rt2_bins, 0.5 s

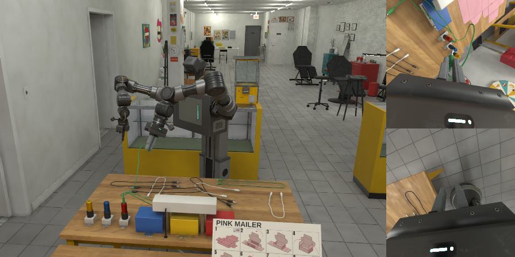R 421 -392 203, 8 -12 -99, -82 -57 0, 23. L 639 232 373, 51 0 -86, 86 -5 51, 10. Base. Camera 1532 1475 943, -66 -69 -30, -72 69 0

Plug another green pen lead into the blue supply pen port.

0 128 128 128 128 128 128 201 115 108 40 177 156 86 255 128 128 128
